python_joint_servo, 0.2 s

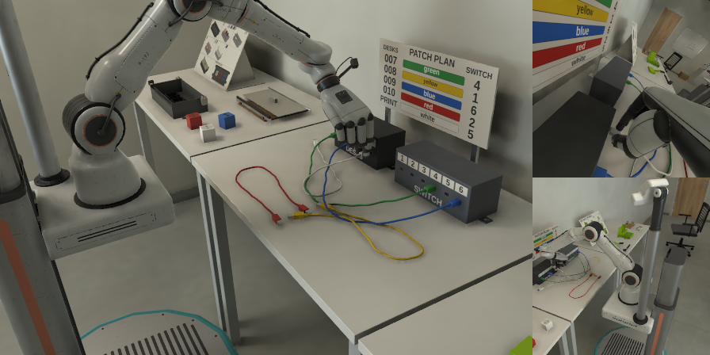R joints -5 41 84 -68 72 108, 737 -94 64, 17 -5 -98, -5 -100 5, 0, tips 22 51 176, 23 81 178, 9 64 88, -14 61 79, -31 59 72. Torso joints 488. Base. Camera -31 -1128 663, 36 81 -47, 89 -44 -7
arm.servo_j([-0.085, 0.723, 1.468, -1.184, 1.254, 1.879])
arm.gripper.move(0.000)
arm.move_thumb(0.022, 0.051, 0.176)
arm.move_index(0.023, 0.081, 0.178)
arm.move_middle(0.009, 0.064, 0.088)
arm.move_ring(-0.014, 0.061, 0.079)
arm.move_little(-0.031, 0.059, 0.072)
torso.move(0.488)
base.move(0.000, 0.000, 0.000)

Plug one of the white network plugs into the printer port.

arm.servo_j([-0.113, 0.740, 1.467, -1.267, 1.303, 1.920])
arm.move_thumb(0.025, 0.070, 0.170)
arm.move_index(0.026, 0.062, 0.171)
arm.move_middle(0.009, 0.064, 0.089)
arm.move_ring(-0.015, 0.061, 0.079)
arm.move_little(-0.030, 0.059, 0.072)
